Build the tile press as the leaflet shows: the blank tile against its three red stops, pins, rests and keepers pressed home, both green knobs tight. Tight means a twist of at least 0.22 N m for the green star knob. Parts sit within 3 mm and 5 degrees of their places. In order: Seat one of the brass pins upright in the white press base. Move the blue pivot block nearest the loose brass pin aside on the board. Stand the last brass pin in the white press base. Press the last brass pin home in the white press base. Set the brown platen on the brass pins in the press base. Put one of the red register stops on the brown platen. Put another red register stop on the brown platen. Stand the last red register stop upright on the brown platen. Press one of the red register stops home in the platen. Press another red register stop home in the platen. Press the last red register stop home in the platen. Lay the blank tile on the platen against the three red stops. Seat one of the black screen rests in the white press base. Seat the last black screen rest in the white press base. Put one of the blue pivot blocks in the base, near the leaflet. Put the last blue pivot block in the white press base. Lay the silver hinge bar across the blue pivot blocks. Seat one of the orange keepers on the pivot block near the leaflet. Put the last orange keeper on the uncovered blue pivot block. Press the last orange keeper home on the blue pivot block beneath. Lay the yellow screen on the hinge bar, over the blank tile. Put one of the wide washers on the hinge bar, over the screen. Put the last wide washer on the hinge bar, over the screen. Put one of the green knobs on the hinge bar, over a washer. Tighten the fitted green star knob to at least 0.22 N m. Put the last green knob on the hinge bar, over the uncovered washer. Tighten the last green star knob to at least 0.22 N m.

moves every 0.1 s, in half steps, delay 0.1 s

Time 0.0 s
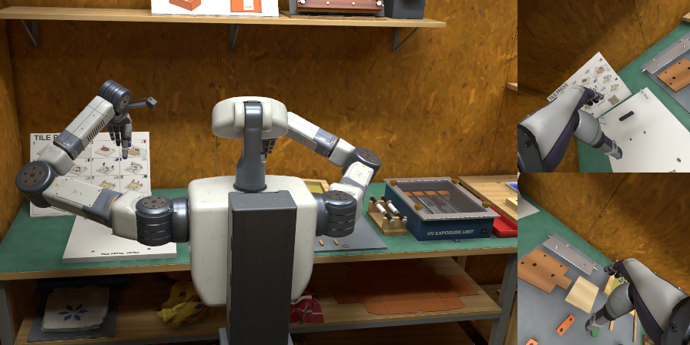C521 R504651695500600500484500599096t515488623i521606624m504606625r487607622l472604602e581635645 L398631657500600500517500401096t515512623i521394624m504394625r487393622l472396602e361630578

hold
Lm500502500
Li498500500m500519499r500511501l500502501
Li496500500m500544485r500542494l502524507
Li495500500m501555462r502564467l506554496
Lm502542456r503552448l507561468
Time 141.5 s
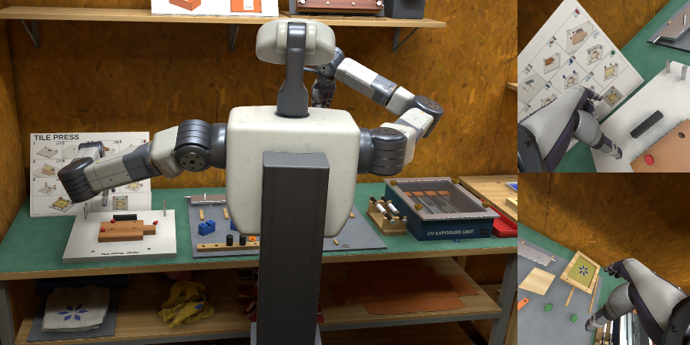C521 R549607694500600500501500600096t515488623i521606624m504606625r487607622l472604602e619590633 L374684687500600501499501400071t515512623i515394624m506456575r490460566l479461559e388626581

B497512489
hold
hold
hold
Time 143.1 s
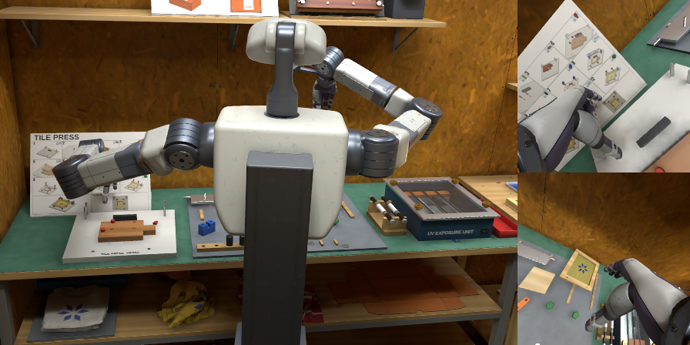C521 R550607692500600500504500600096t515488623i521606624m504606625r487607622l472604602e615590628 L374683690499600501496501400071t515512623i515394624m506456575r490460566l479461559e382626585

hold
hold
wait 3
L512498496500492500500t500488502i499513502
L524498490500482500500t500484501i499517500
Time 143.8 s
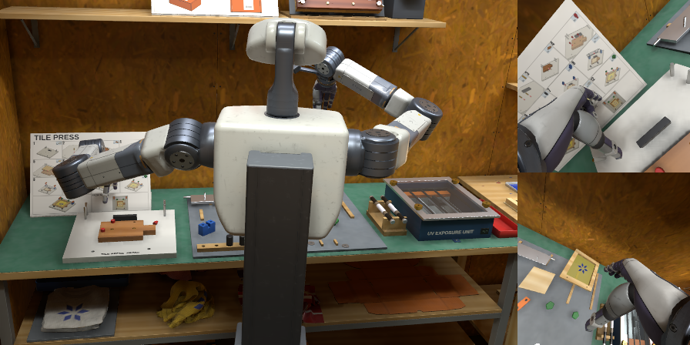C521 R550607692500600500504500600096t515488623i521606624m504606625r487607622l472604602e615590628 L374683690499600501496501400071t515512623i515394624m506456575r490460566l479461559e382626585

L536498483500470500500t500486499i500515497
L545500478500464500500t500491494i500511488
L551502477500460500500t500490488i501511484
L553506476499458498500t501489484i501510487
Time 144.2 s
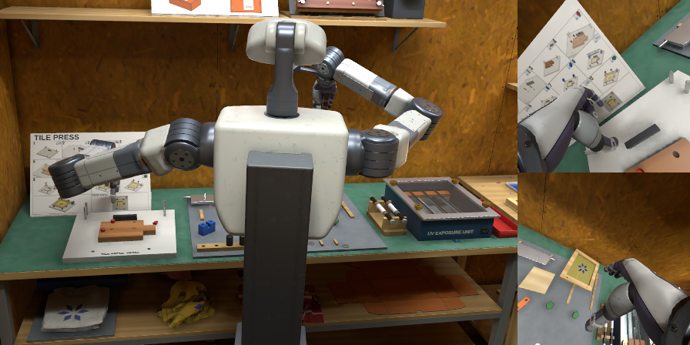C521 R550607692500600500504500600096t515488623i521606624m504606625r487607622l472604602e615590628 L380683688499600501513501401044t515495623i515414621m506456575r490460566l479461559e380625581

L551508477499456498500t501489487i502510493
L551508477499458498500t501488493i501510498
L551510477500458500500t501490498i501505500
L551512477500458500500t501496499i501505500
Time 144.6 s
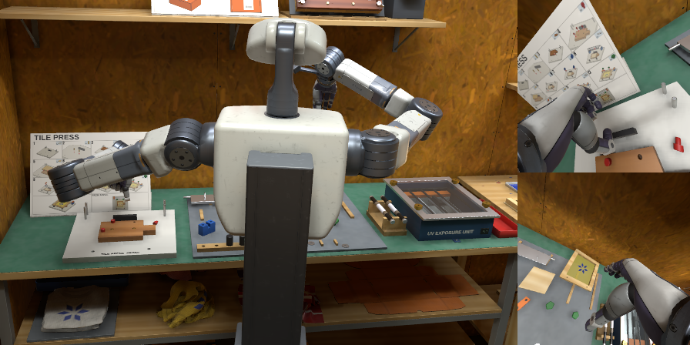C521 R550607692500600500504500600096t515488623i521606624m504606625r487607622l472604602e615590628 L390684683499600501540501408024t516481607i517428608m506456575r490460566l479461559e381627579

L552516479499458498500
L550518478499458498500t500501500i500503500
L550518478500458500500t500498500
L550520478500458500500t500497500
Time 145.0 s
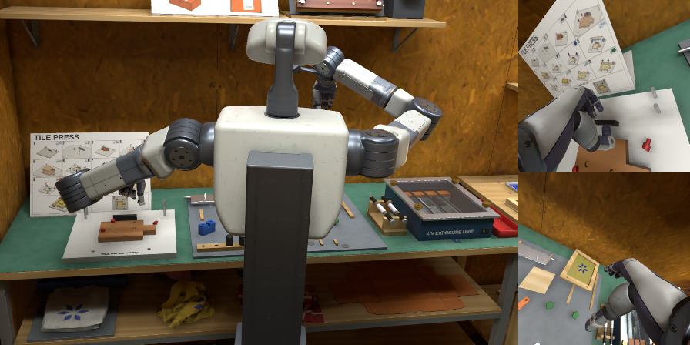C521 R550607692500600500504500600096t515488623i521606624m504606625r487607622l472604602e615590628 L400687679500600501564501423017t517477606i518433608m506456575r490460566l479461559e385635581

L548524479499458498500t500499500
L546528480497458499500t500499499i500503499m500500499r500500499l500500499
L543532482498460501500t500498500i500501500r500500501l501500500
L539532484498462501500i500502499r500500499
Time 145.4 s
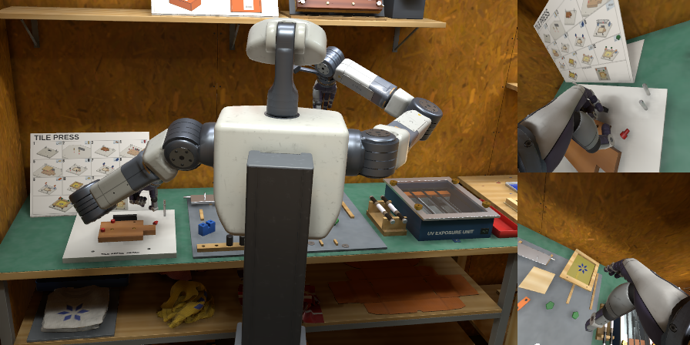C521 R550607692500600500504500600096t515488623i521606624m504606625r487607622l472604602e615590628 L409691674500600501583500444014t517475606i517434608m507456574r490460566l478461559e393645584

L527528488500470500500i500499500r500500501l500500501
L520522491500478500500m500500501
L509514495500488500500e512508510
L504506498
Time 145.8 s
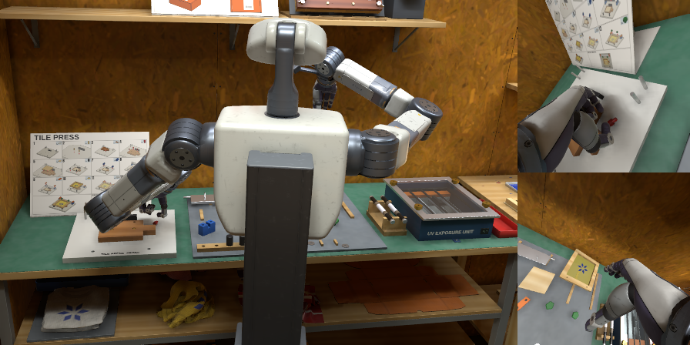C521 R550607692500600500504500600096t515488623i521606624m504606625r487607622l472604602e615590628 L415697672500600501593500462012t517472606i518435607m507457574r490460566l479461560e401652587

hold
hold
hold
L498512501499502498500
L497524499499504498500
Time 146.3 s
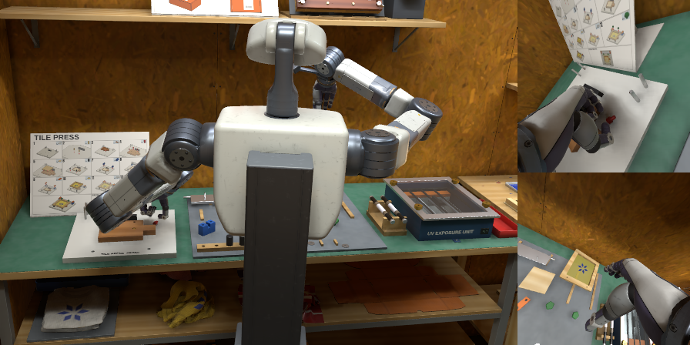C521 R550607692500600500504500600096t515488623i521606624m504606625r487607622l472604602e615590628 L415698672500600500594500465012t517472606i518434607m507457575r490460566l478461560e401652588

L497528499
L499526498
L500522500
L502520499
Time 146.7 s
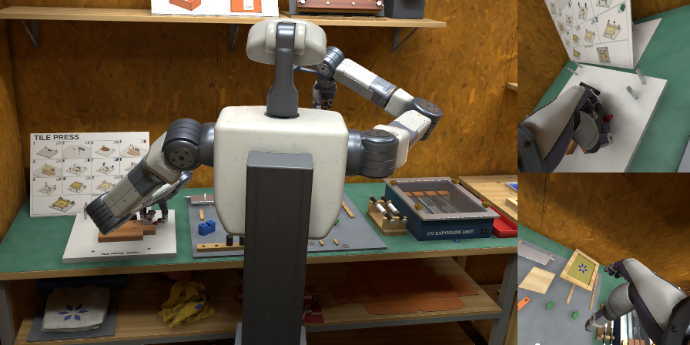C521 R550607692500600500504500600096t515488623i521606624m504606625r487607622l472604602e615590628 L415702672501600500593499463012t517472606i518434607m507457575r490460566l478461560e401653587

L500514500
hold
hold
Lt500495500i500504500
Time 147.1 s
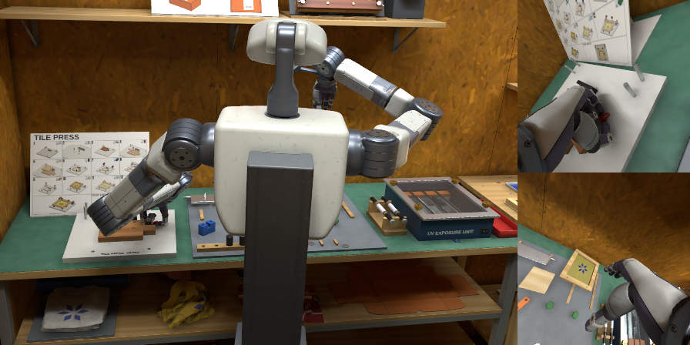C521 R550607692500600500504500600096t515488623i521606624m504606625r487607622l472604602e615590628 L415704672500600500593500463012t517472606i518434607m507457575r490460566l478461560e402653587

hold
Li501504500
Li501505500
hold
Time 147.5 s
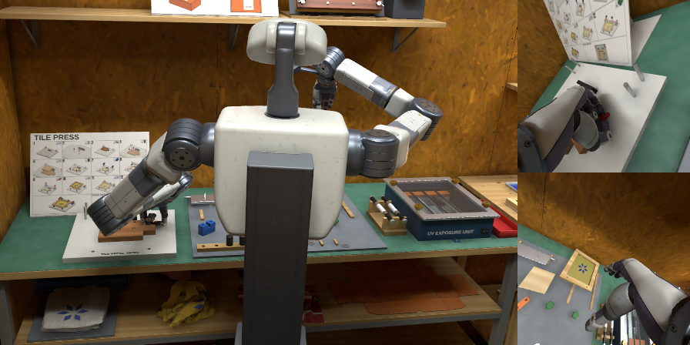C521 R550607692500600500504500600096t515488623i521606624m504606625r487607622l472604602e615590628 L415704672500600500593500463005t517468606i518438607m507457575r490460566l478461560e402653587

Lt500498500i500504500
Lt501500500i499500500
Lt501499499i500502499m500500499r500500499l501500499
Lm500500497r500500497l501500497
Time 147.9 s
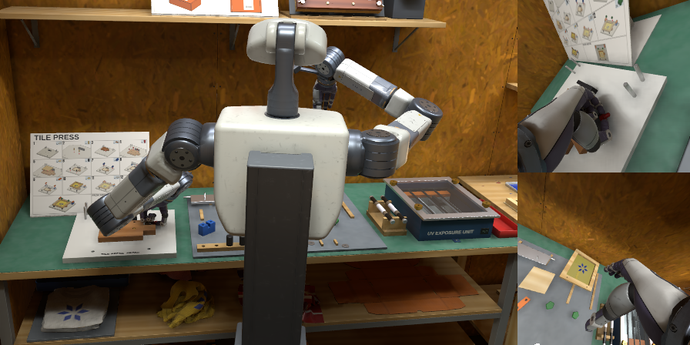C521 R550607692500600500504500600096t515488623i521606624m504606625r487607622l472604602e615590628 L415704672500600500593500463003t517467607i518441608m507457575r490460566l478461560e402653587

Lt500498499i500504499
Lt500498499i501503499m500500497r500500497
Lm500500497r500500497l500500498
Lt500497499i501503499m500500497l500500498
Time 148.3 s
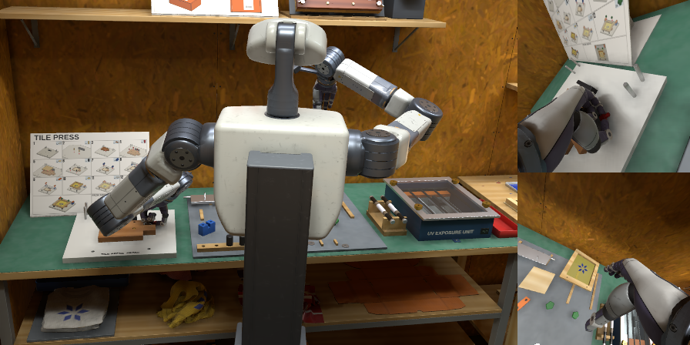C521 R550607692500600500504500600096t515488623i521606624m504606625r487607622l472604602e615590628 L415704672500600500593500463002t518467606i518442607m507457571r490460563l479461557e402653587

Lt500498499i500503499m500500497r500500497l500499498
L499498498m500500497r500499498l500499498
L500490500
L500482500
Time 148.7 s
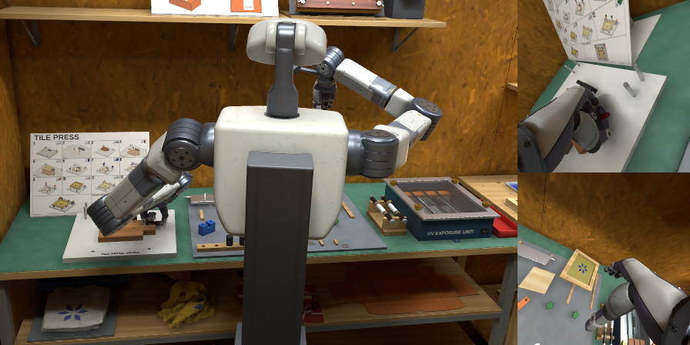C521 R550607692500600500504500600096t515488623i521606624m504606625r487607622l472604602e615590628 L415705672501600500593500463002t518466606i518442608m507457568r490460560l479460555e402653587

L498474501t500499500m500499500
L503466489500502500500
L509458470500506500500m500500501l500500501
L517460446498508501500e469480467
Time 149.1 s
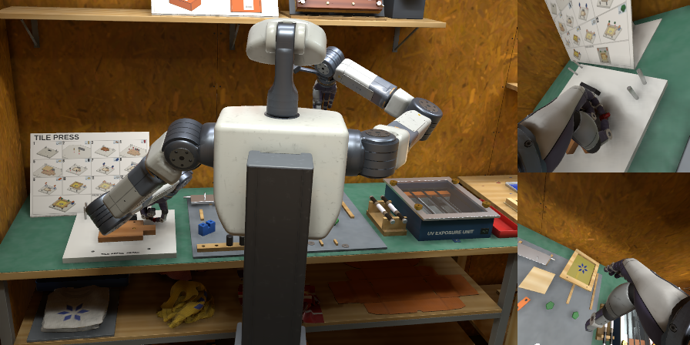C521 R550607692500600500504500600096t515488623i521606624m504606625r487607622l472604602e615590628 L415700671501600500593500463002t518467606i518442608m507456567r490459560l479460554e401652587

L522468423498510501500e464478453
L529484410500510500500e463480443
L530500403500512500500
L530514407500510500500
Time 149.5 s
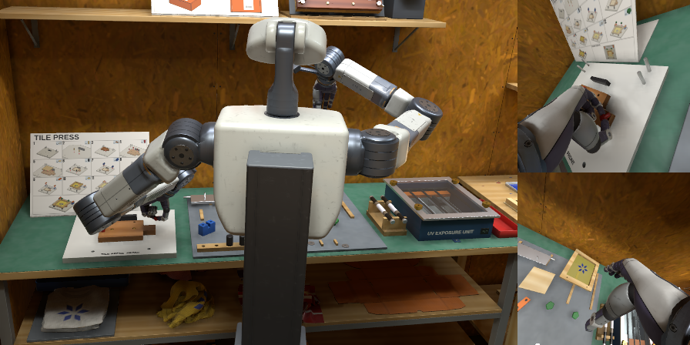C521 R550607692500600500504500600096t515488623i521606624m504606625r487607622l472604602e615590628 L419694658500600500590500457002t517467607i518442608m507456567r490459560l478460555e395649578

L526526416497510499500
L522534434499508498500
L515536456499508498500r500500501
L508532476
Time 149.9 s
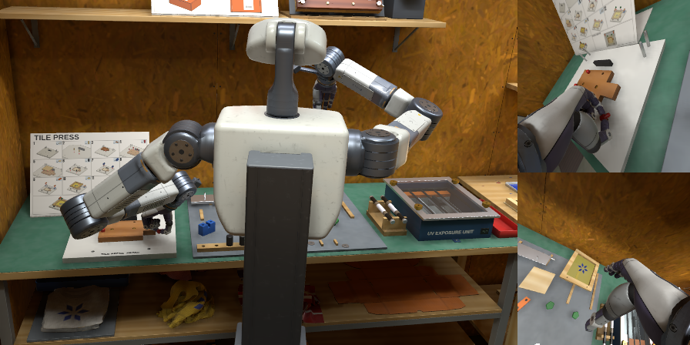C521 R550607692500600500504500600096t515488623i521606624m504606625r487607622l472604602e615590628 L424698642500600500587500451002t517467607i518442608m507456567r490459560l478460555e390646567

L503524492m500500501
L500518500
L500514500
L500510500
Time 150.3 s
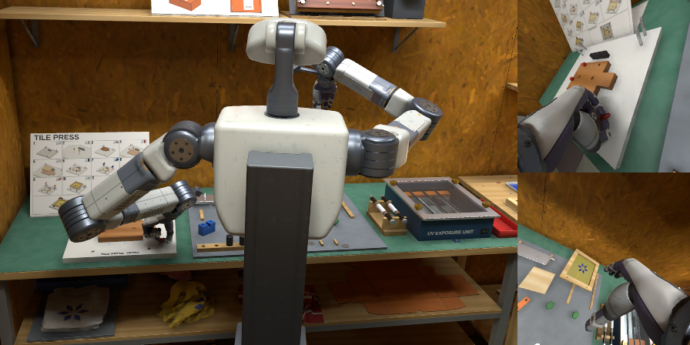C521 R550607692500600500504500600096t515488623i521606624m504606625r487607622l472604602e615590628 L426703639501600500586499449002t517467607i518442608m507457568r490459561l478460555e391647565

L500506500
hold
L500502500
hold
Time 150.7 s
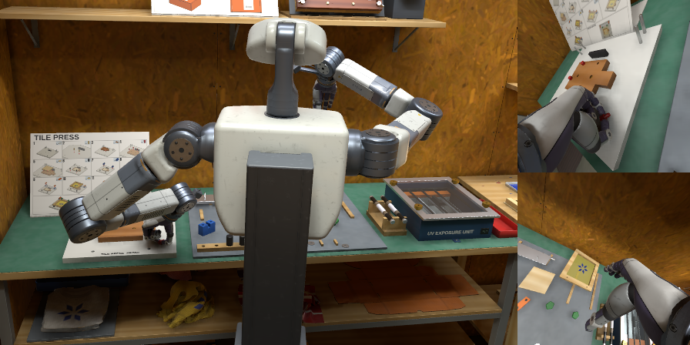C521 R550607692500600500504500600096t515488623i521606624m504606625r487607622l472604602e615590628 L425704639501600500586499449002t517467607i518442608m507457568r490459561l478460555e391647564

hold
hold
L500500500t499499499i500502499
L500498500t500499500i500501500
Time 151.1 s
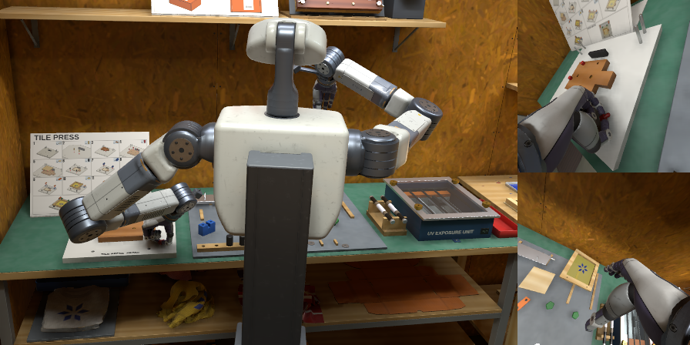C521 R550607692500600500504500600096t515488623i521606624m504606625r487607622l472604602e615590628 L425704639501600500586499449002t517467607i518442608m507457568r490459561l478460555e391647564

Lt500501500i500499500
L500498500t501504501i500497500
L500498500t500505500i499495499
L500496500t499512500i498486500m500500503r500500502l500500502
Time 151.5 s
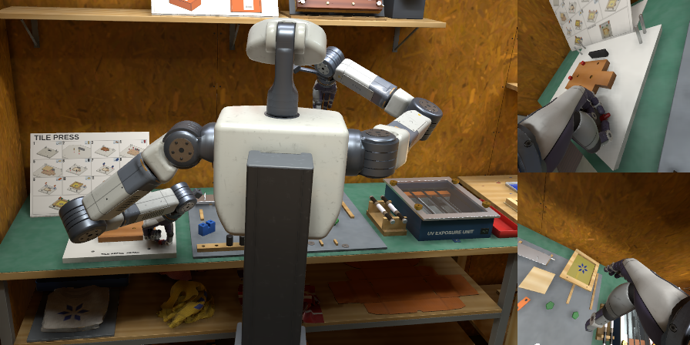C521 R550607692500600500504500600096t515488623i521606624m504606625r487607622l472604602e615590628 L426704638501600500586499449006t518469607i518440608m507456568r490459561l478460555e391647564

Lt499509499i498489500m500500504l501501503
Lt499505499m500500505r500500503
Li500498500l501501503
Lr500500502l500500502
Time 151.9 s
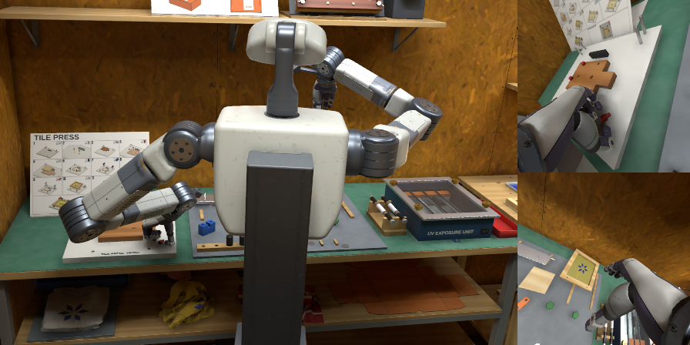C521 R550607692500600500504500600096t515488623i521606624m504606625r487607622l472604602e615590628 L425704638501600500586499449021t516479606i517428608m507457573r490459563l479461558e391647564

Lr500500502
L500494500
L500484500r500501501
L500478500504500498500t501495500i500505500
L499482498512500493500e482476487
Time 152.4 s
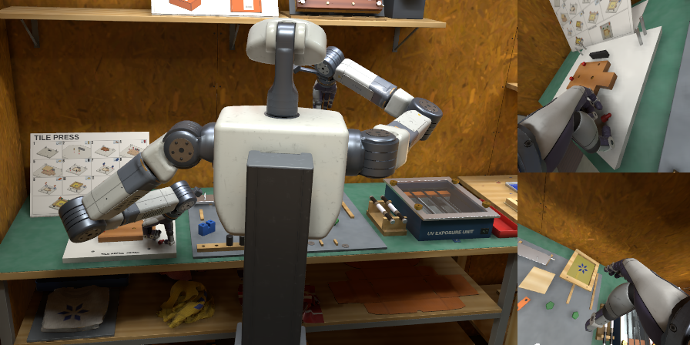C521 R550607692500600500504500600096t515488623i521606624m504606625r487607622l472604602e615590628 L426702638501600500586499449020t516478606i517428608m507457574r490459566l479461559e391647565

L498490496521500489500
L495492496528500485500t500500499i500501499
L495492496531500481500t500499500i500501500
L496492497531502481500t500501500i501502499
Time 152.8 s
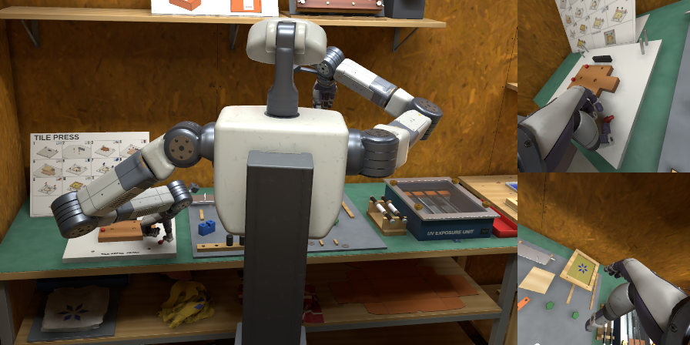C521 R550607692500600500504500600096t515488623i521606624m504606625r487607622l472604602e615590628 L425700639507599512586500449013t517474606i517433608m507457574r490460566l479461559e387642560

L499492498531502481500t500499501i500500501
L499494498529500482500
L499496498526500484500
L499496498519500488500e490476481
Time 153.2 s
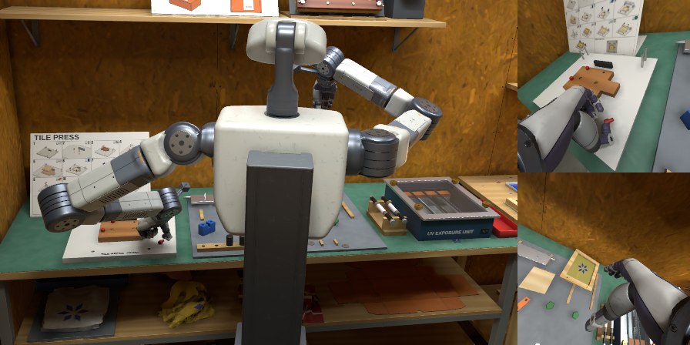C521 R550607692500600500504500600096t515488623i521606624m504606625r487607622l472604602e615590628 L425698639519593531586500449013t517473607i517433608m507457574r490460566l479461559e382633552

L499496498512500493500
hold
hold
hold
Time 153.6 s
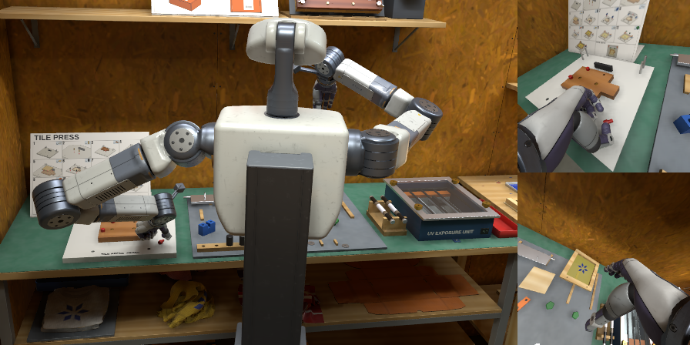C521 R550607692500600500504500600096t515488623i521606624m504606625r487607622l472604602e615590628 L425697639524588540586500449013t517473607i517433608m507457574r490460566l479461559e381630549

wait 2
L500514500500498500500
L502526499502496499500
L502530499
L502526499
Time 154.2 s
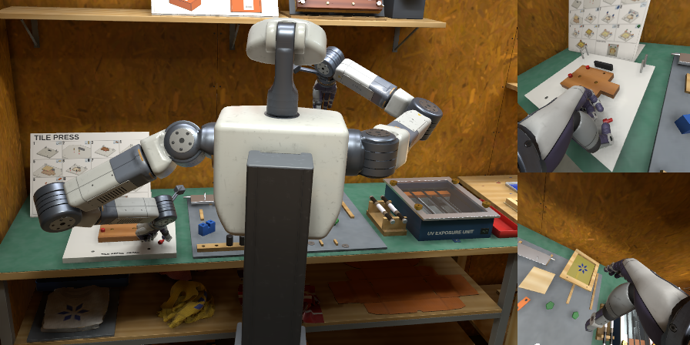C521 R550607692500600500504500600096t515488623i521606624m504606625r487607622l472604602e615590628 L426699639524588540586500450013t517473607i517433608m507457574r490460566l479461559e382633548

L500522500
L500522500
L500514500
hold
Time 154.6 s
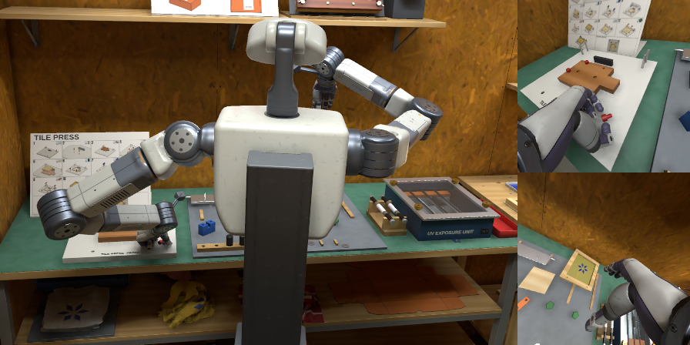C521 R550607692500600500504500600096t515488623i521606624m504606625r487607622l472604602e615590628 L426704639524588541587500450013t517473607i517433608m507457574r490460566l479461559e384636547

hold
Lt500496500i500505500
hold
Lt500496500i501505500
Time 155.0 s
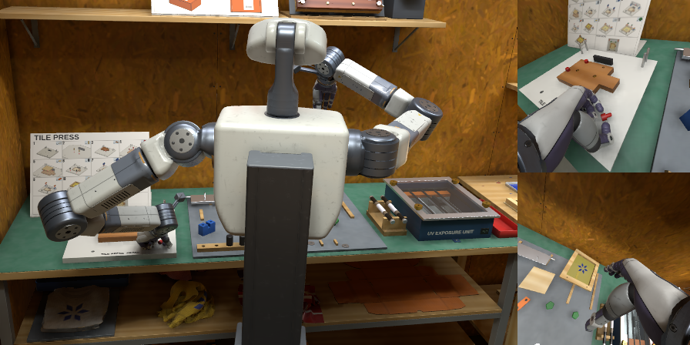C521 R550607692500600500504500600096t515488623i521606624m504606625r487607622l472604602e615590628 L426705639524588541587500450010t517471607i517435608m507457574r490460566l479461559e385637547

Li501505500
Lt500498500i501505500
Lt500502500i501505500
Lt499503500i500505500
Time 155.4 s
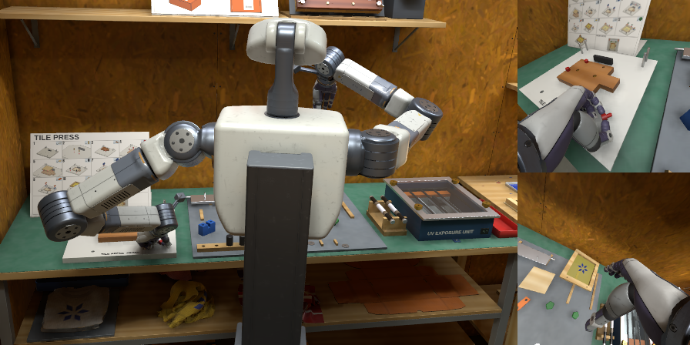C521 R550607692500600500504500600096t515488623i521606624m504606625r487607622l472604602e615590628 L426705639524588541587500450004t518468606i519441608m507457574r490460566l479461559e385637547

Lt500499499i500502499
Lt500494498i500503498m500500498r500500498l500500498
Lt501490496i501504496m500500497r500500497l501500497
Lt501494497i501504497m500500497
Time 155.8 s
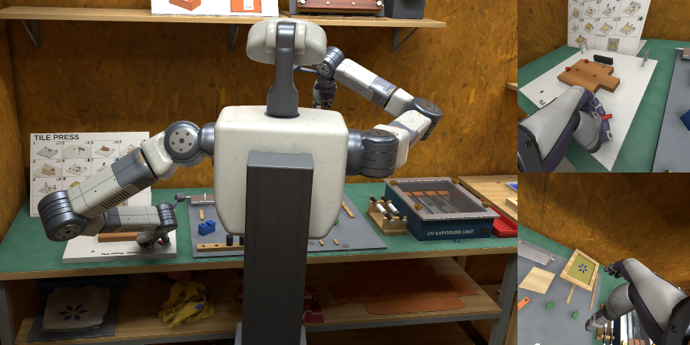C521 R550607692500600500504500600096t515488623i521606624m504606625r487607622l472604602e615590628 L426705639524588541587500450002t518468606i519443608m507457573r490460565l479461558e385637547

Lt500496499i500504499m500500497r500500497l501499497
Lt500498500m500500497r500500497
Lm500500497l500500498
Lt500497499i501505498m500500497r500500497l500500498
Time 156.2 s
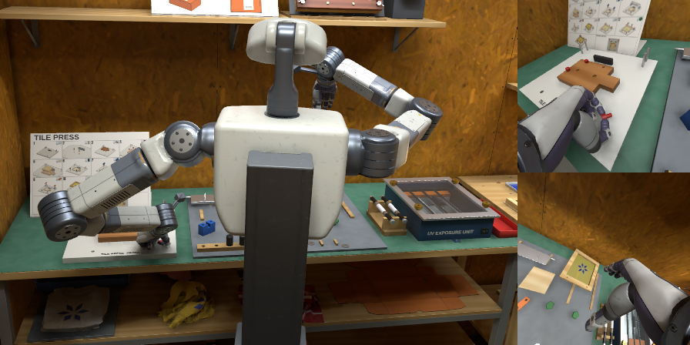C521 R550607692500600500504500600096t515488623i521606624m504606625r487607622l472604602e615590628 L426705639524588541587500450002t518466606i518443608m507456569r491460561l479460555e385637547

L500500500t500496498i501506497m500500497l500500498
L500490500t500495497i501507496m500500497r500499498l500499498
L497480504498500501500t500496498i501506497m500500497r499499498l500499498e492488511
L492472520489498506500t500498499i501504498m500499498e491494534
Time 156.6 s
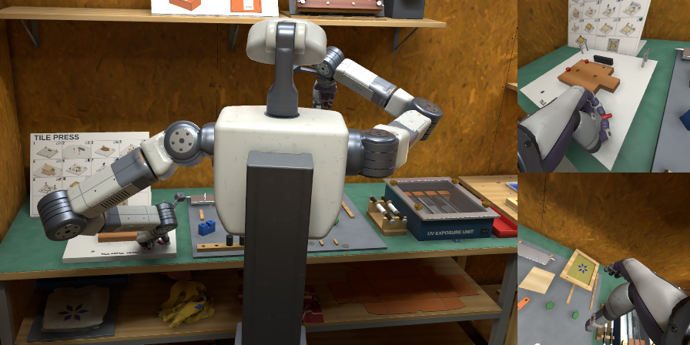C521 R550607692500600500504500600096t515488623i521606624m504606625r487607622l472604602e615590628 L426704639524588541587500450001t518466606i518443608m507456565r491460558l479460553e385636547

L488470538479496511500r499498499e498508556
L482470552470496516500m500499501
L477472560464496517500l500500501
L475474563462496518500
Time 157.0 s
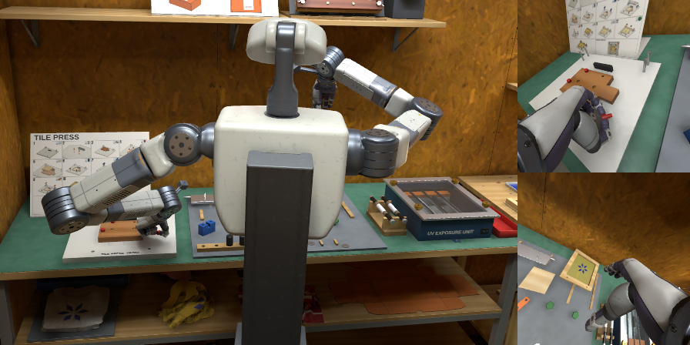C521 R550607692500600500504500600096t515488623i521606624m504606625r487607622l472604602e615590628 L423698645516595528588500452002t518466606i519443608m507455564r490458557l478459552e384637556

L474476561462496518500
L473480560462496518500
L472482558463496520500
L472486553463496520500
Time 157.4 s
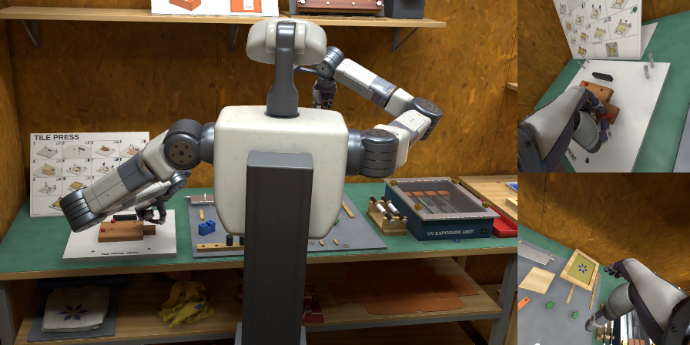C521 R550607692500600500504500600096t515488623i521606624m504606625r487607622l472604602e615590628 L417694656504600503589498455002t518467606i519443608m507455565r490458557l478459553e389644572

L473488548463496520500
L472492542462496518500r500500501
L474492536462496518500
L474494532463494520500
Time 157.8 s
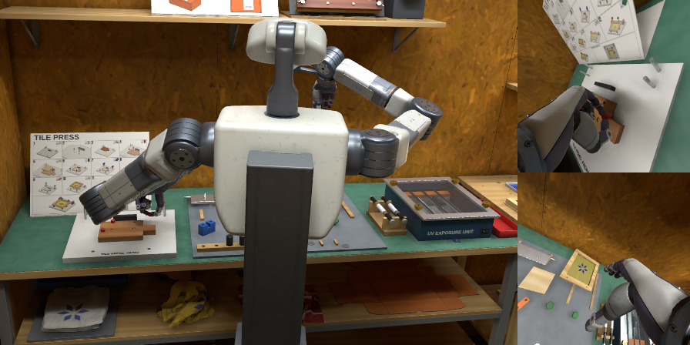C521 R550607692500600500504500600096t515488623i521606624m504606625r487607622l472604602e615590628 L411692664492597478591498458002t518467606i519443608m507455565r490458558l478459553e397646589

L476498528463496520500e528474578
L480500522465496519500e506440580
L478500514465496519500e497420581
L476502506466496518500t501497498i501505497r500500499e504420577
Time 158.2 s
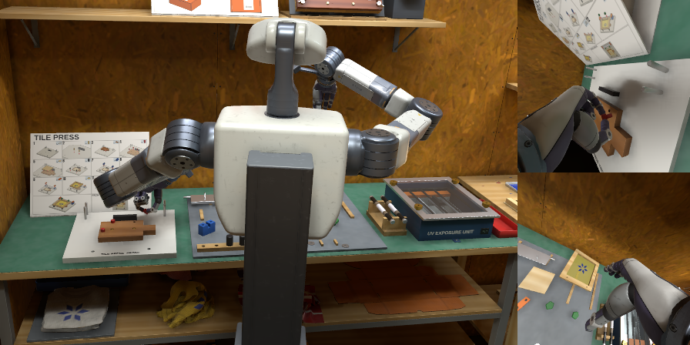C521 R550607692500600500504500600096t515488623i521606624m504606625r487607622l472604602e615590628 L407691668481587454592500461002t518467606i519443608m507455565r490458558l478459553e402641605

L477506503464496517500m500500499l500500499e521434570
L478508501464496517500t500497498e535450565
L480510497462496518500r500499499e545466560
L480512492463496520500l501500500e550480553
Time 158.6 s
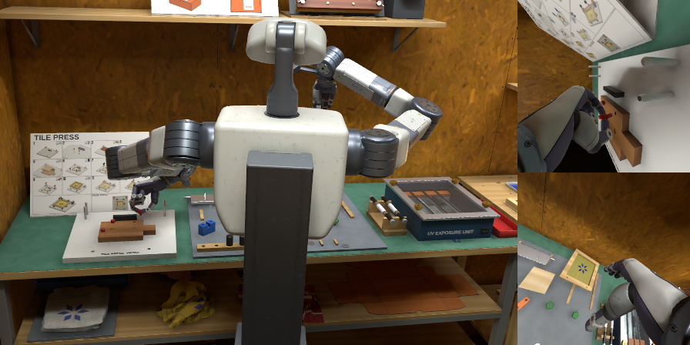C521 R550607692500600500504500600096t515488623i521606624m504606625r487607622l472604602e615590628 L402692668474571434593501464002t518466606i519443608m507455564r490458557l478459552e405628619

L483514489465496519500t500498499i500504498e555494544
L485516490472496515500m500500501e551504532
L491514491479498511500r500501501e542506523
L494508494488500507500e524510512
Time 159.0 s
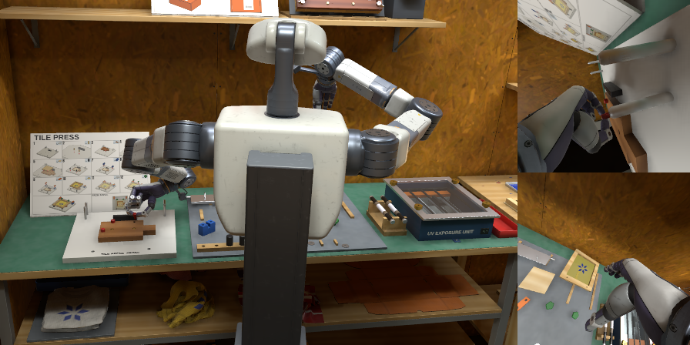C521 R550607692500600500504500600096t515488623i521606624m504606625r487607622l472604602e615590628 L398693666469551420594504466002t518467606i518443608m507455564r490457557l478459552e415626627

L498502496495500503500e509504504
hold
L500502500
hold
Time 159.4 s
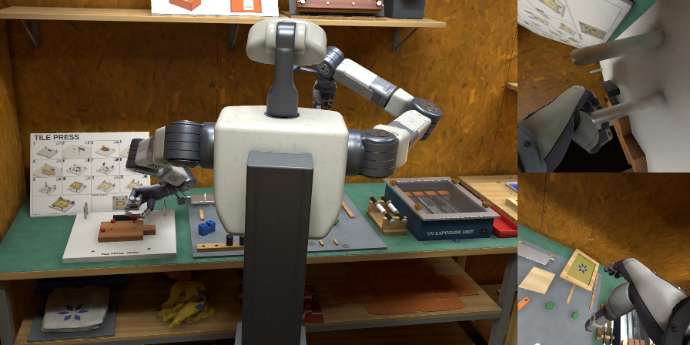C521 R550607692500600500504500600096t515488623i521606624m504606625r487607622l472604602e615590628 L398694665468547418594505466002t518467606i518443608m507455565r490458558l479459552e418627629

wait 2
L499506503
L499512503
L499516503
L500514500
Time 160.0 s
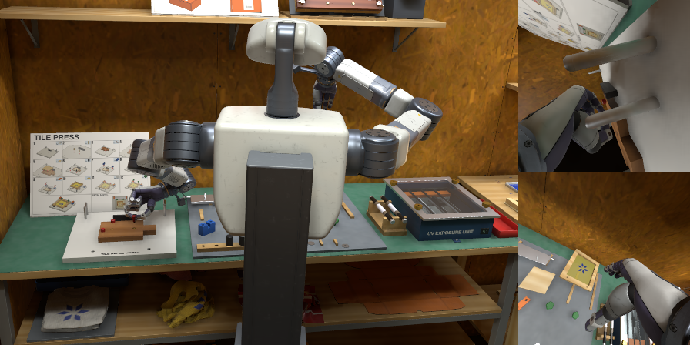C521 R550607692500600500504500600096t515488623i521606624m504606625r487607622l472604602e615590628 L398695665468547418594505466002t518467606i518443608m507455565r490458558l479459552e419628629

hold
hold
L498500501
hold
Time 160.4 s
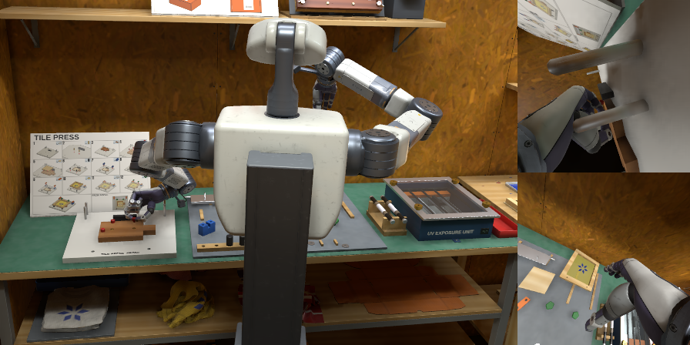C521 R550607692500600500504500600096t515488623i521606624m504606625r487607622l472604602e615590628 L398697665468547418594505466002t518467606i518443608m507455565r490458558l479459552e421629629

Ll500500501
hold
L500502500
L500506500
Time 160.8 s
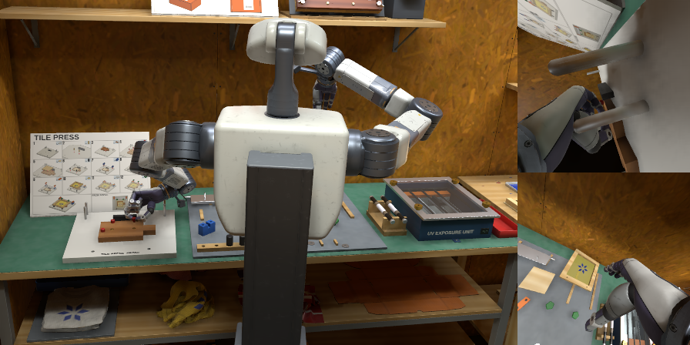C521 R550607692500600500504500600096t515488623i521606624m504606625r487607622l472604602e615590628 L398697665468547418594505466002t518467606i518443608m507455565r490458558l478459553e421629629

L500508500
L500508500
L500506500t500499499i500502499
L499502498t501500500i500501500
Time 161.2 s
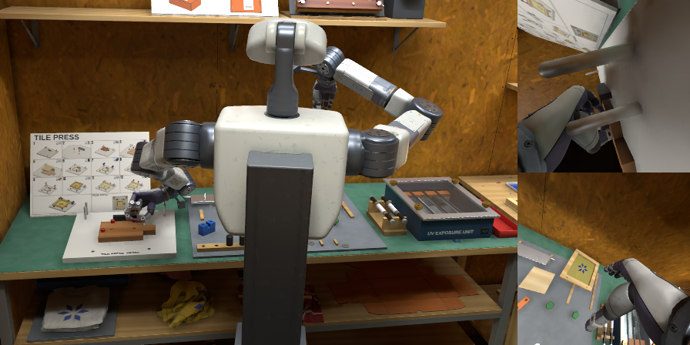C521 R550607692500600500504500600096t515488623i521606624m504606625r487607622l472604602e615590628 L398698665468547418594505466002t517466606i518442608m507455565r490458558l478459553e422629629

Lt501503500i500498500
L497498499t501505500i500496499
L498498501t500507500i499492499m500501502r500500502l500500501
Lt500506501m500501505r500502503l500500503
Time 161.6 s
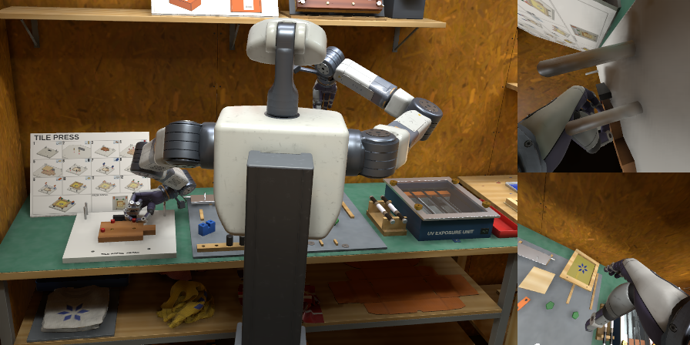C521 R550607692500600500504500600096t515488623i521606624m504606625r487607622l472604602e615590628 L397698665468548418594505466007t517470606i518439608m507455565r490458558l478459553e421629629

Lt500501500i499496500m499501507r500503504l501502505
L502498499m499500506r500502504
Lt500498500m500500504r500500502
Lm500500502r500500502l500500502
